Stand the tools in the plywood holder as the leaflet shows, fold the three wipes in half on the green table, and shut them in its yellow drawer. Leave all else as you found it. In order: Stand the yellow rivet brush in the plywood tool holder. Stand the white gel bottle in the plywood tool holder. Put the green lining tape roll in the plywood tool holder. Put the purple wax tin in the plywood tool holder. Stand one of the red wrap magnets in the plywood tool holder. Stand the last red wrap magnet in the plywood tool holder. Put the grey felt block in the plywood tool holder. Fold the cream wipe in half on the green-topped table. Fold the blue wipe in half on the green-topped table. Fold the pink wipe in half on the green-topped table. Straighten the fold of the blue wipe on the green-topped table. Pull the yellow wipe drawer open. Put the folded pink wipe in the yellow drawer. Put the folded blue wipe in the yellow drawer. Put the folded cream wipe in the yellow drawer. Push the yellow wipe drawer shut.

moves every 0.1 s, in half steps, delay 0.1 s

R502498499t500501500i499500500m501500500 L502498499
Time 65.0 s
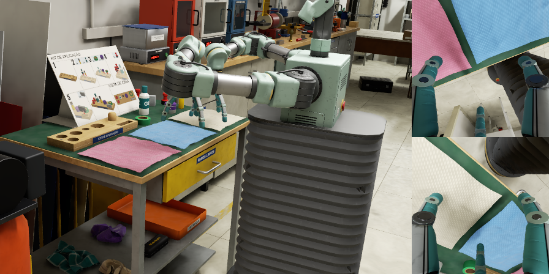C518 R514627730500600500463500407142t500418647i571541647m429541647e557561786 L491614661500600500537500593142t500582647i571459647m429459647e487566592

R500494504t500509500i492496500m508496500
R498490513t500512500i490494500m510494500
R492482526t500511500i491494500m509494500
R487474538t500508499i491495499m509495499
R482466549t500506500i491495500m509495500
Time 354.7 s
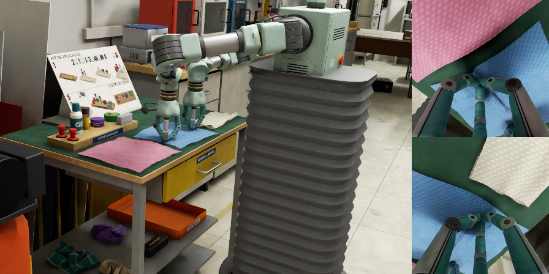C518 R496638719499600500586501449000t500494647i507504647m494504647e541571771 L472640679499600500414499551001t500508642i507495641m493495641e477551615

Rt500506499i494497499m506496499
R504506500i493496499 Lt500488494m513509491
Rt500512493i487492492m513492492 Li486510491
R504506500t500521488i478487484m522487484
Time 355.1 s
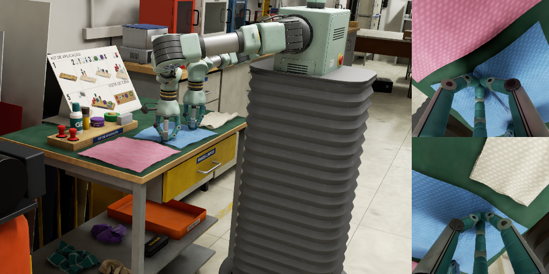C518 R496638718500600500586500449000t500494649i506503649m495503649e541571771 L472639679499600500414499551001t500508643i507494642m493494642e477551615

Rt500526484i471484477m529483477 L503504498
R504504500 Lm514509491
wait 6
R504506500
hold
hold
R504504500 Lt500487493
hold
hold
Lm514510490
R504506500
L504504500
R504504500
hold
hold
hold
hold
hold
R504494500t500519488i478487482m522486482
R504484500t500494498i501500495m499500495
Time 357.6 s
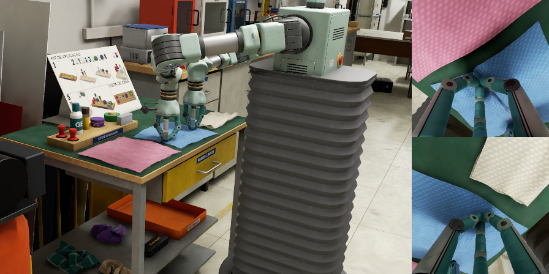C518 R496638718500600500586500449000t500495649i505503648m495504648e541571771 L472639679499600500414499551001t500508643i507494642m493494642e477550615

R504478500t500466499i525514499m478512499
R503476501t500457499i537521499m465520499
R503484501t500465499m467519501
R502492499t500482498m477513499
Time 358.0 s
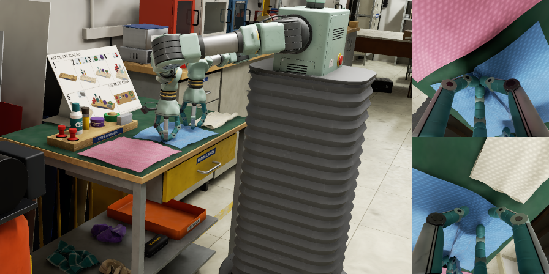C518 R496635718500600500586500449054t500461648i530517648m473516648e541569772 L472639679499600500414499551001t500508643i507494642m493494642e477550615

Rm489506499
R501496497i503502500
hold
R501496497
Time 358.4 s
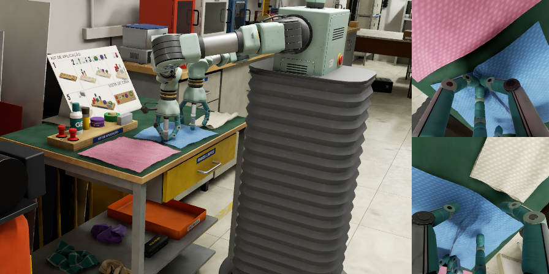C518 R496635718500600500586500449083t500450647i543524647m457524646e541569772 L472639679499600500414499551001t500508643i507494642m493494642e477550615

R501498497
hold
R501498497
hold
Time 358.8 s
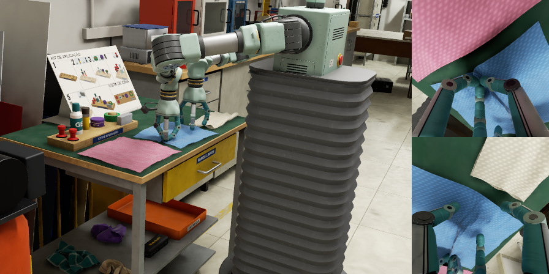C518 R496635718500600500586500449083t500450646i543525647m457525646e540568771 L472639679499600500414499551001t500508643i507494642m493494642e477550615

R501498497
hold
R502498496
hold
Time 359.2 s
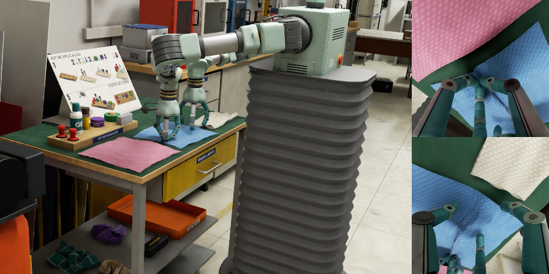C518 R495635717500600500586500449083t500450646i543525647m457525646e540569771 L472639679499600500414499551001t500508643i507494642m493494642e477550615

hold
R502498499
R501498497
hold
hold
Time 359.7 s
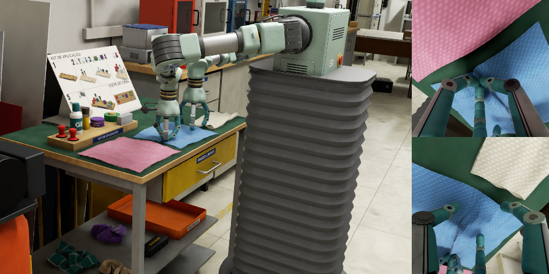C518 R495635716500600500586500449083t500450646i543525647m457525646e540569770 L472639679499600500414499551001t500508643i507494642m493494642e477550615

R502498499
R502498499
R501498497
hold
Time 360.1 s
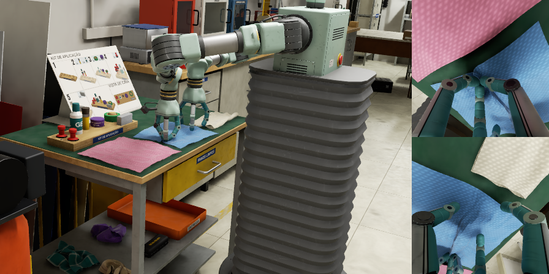C518 R495635716500600500586500449083t500450646i543525647m457525646e540569770 L472639679499600500414499551001t500508643i507494642m493494642e477550615

hold
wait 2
R503504501
R503512501
R503520501
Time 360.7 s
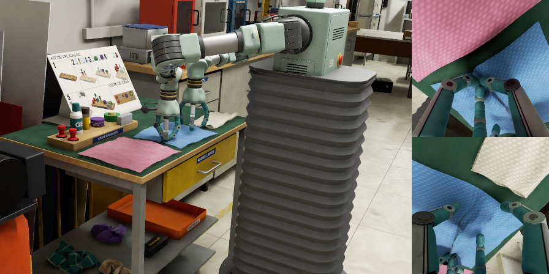C518 R495635716500600500586500449083t500450646i543525647m457525646e540569770 L472639679499600500414499551001t500508643i507494642m493494642e477550615

R503520501
R503518501
R503516501
R503512501
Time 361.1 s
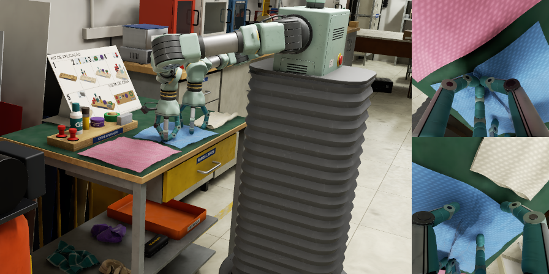C518 R495638716500600500586500449083t500450646i543525647m457525646e540571769 L472639679499600500414499551001t500508643i507494642m493494642e477550615

Li485510490
R501508502 L502504499
R501506502
Ri500501500m499501501
hold
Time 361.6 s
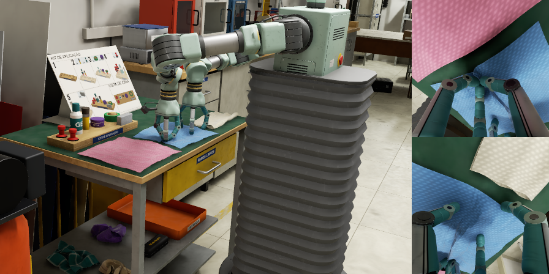C518 R495639716500600500586500449084t500450646i544525647m457525646e540571769 L472639679499600500414499551001t500508643i507494642m493494642e477550615

hold
Rt500505500i496498500m504497501
R504504502
Rt500505500
Rt500505500i496497500m504497500
Rt500505500i496497500
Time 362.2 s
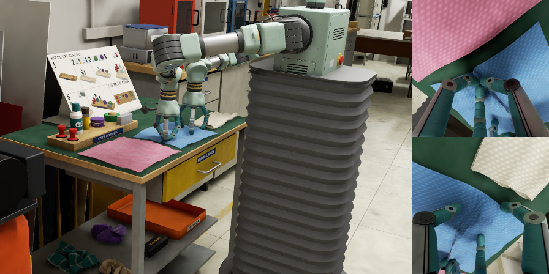C518 R495639715500600499586500450079t500454646i542524646m458525647e540571769 L472639679499600500414499551001t500508643i507494642m493494642e477550615

Rt500505500m500499500
Rt500505500i496498500
Rt500505500i496498500
Rt500505500i496497500m500499500
Rt500505500i496497500
Rt500505500i501500500m500499500
Rt500505499i495497499m506496500
R504504500t500513497i485491497m516490498
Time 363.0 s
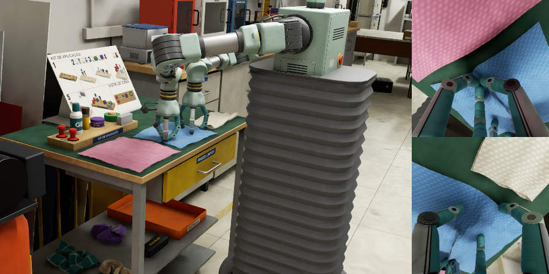C518 R495639716499600500586500450075t500458647i539523646m457526646e540571769 L472639679499600500414499551001t500508643i507494642m493494642e477550615

Rt500521494i475485493m526484494
R504504502t500521494i476486492m529483492
Rt500517495i481489493m524486492
Rt500513497i487492495m515491495
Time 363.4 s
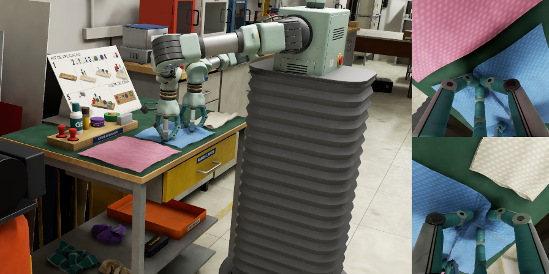C518 R495639716500600500586500449024t500480641i515509640m481511641e540571769 L472639679499600500414499551001t500508643i507494642m493494642e477550615

Rt500493506i507504508m494503507 L503498501
Rt500492507i509505509m492505508
Rt500494506i507504508m494504507 L503498501
Rt500500503i500500502m499501503
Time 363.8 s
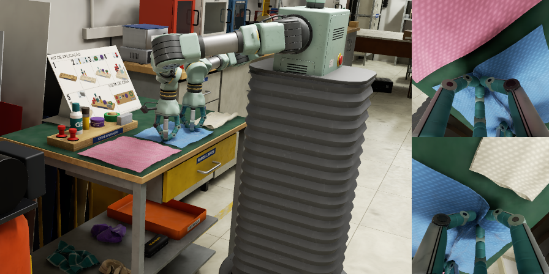C518 R495639716500600500586500449021t500482644i516509645m483510645e540571769 L472639679499600500414500551001t500508644i507494642m493494642e477550615

Rt500506502i498499501m501499502
Rt500507501i496498500m502498501
Rm503498500
Rt500500499i496497500m504496500
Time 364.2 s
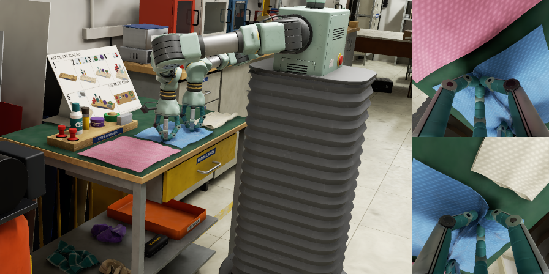C518 R495638716499600500586501449016t500486647i514508646m484511647e540571769 L472639679500600500414500551001t500508644i507494642m493494642e477550615

R506504499t500499499i496497500m504496500
Ri496498500m504497500
Ri495498500m504498500
Ri495498500m501500500 Lm515510490
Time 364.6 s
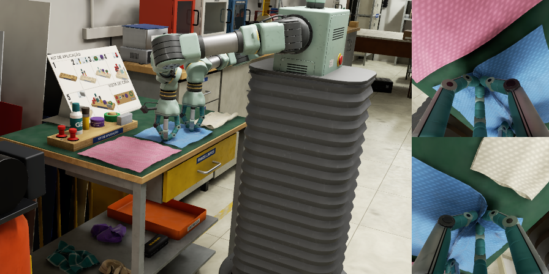C518 R495638715500600500586500449011t500486646i511505647m487507647e540571769 L472639679500600500414500551001t500508644i507494642m493494642e477550615

Ri494498499
Rt500506498i491496495m509496496
Rt500513494i483491488m519491489 Lt500486492i485510489
Rt500519490i475487481m526487483
hold
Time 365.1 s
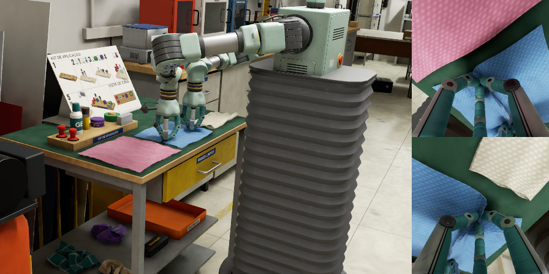C518 R495639716500600500586500449007t500488646i509504647m488505646e540571769 L472639679500600500414500551001t500508644i507495642m493495642e477550615

hold
hold
R503500501 L502498499
R501496502 L502494499
R500492500 L503490501
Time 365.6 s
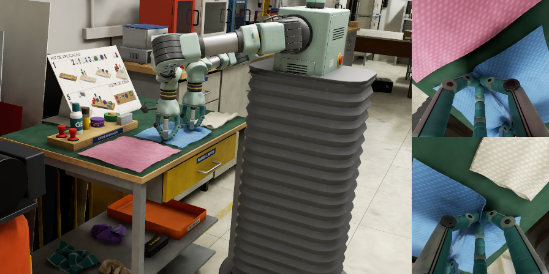C518 R495639716500600500586500449005t500489645i508504646m489505645e540571769 L472639679500600500414500551001t500508644i507494642m493495642e477550615

R500488500 L501486502
R500482500 L501480502
R501478502 L501476502
R501474502 L502472503
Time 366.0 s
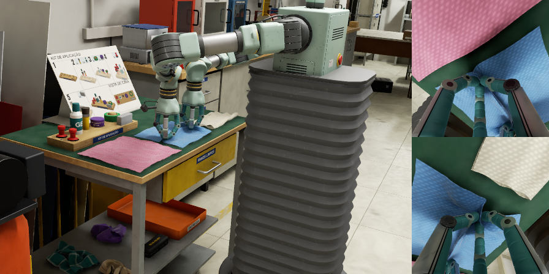C518 R495637716500600500586500449003t500489645i508504646m491503644e540570769 L472638679500600500414500551001t500508644i507494643m493495643e477549615

R499474503 L502472503
R499472503 L502470503
R498472504 L501470502
R498472501 L501470502
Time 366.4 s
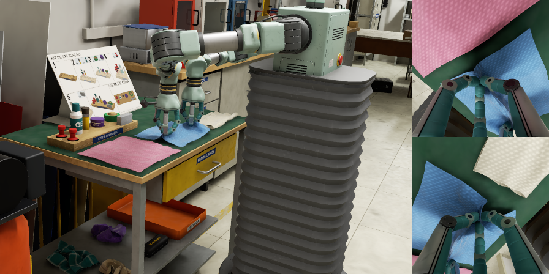C518 R494633716500600500586500449003t500489645i508504646m492503644e539567770 L472633680500600500414500551001t500508644i507494643m493495643e476547615

R498472501 L501472502
R498470501 L501472502
R498470501 L502470503
R498472501 L502470503
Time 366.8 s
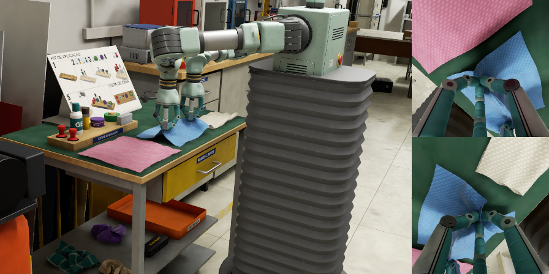C518 R494629716500600500586500449003t500489645i508504646m492503644e538564770 L472629680500600500414500551001t500508644i507494643m493495643e476544614

R499472503 L502470503
R499472503 L501472502
R499474503 L501474502
R500478500 L503478501
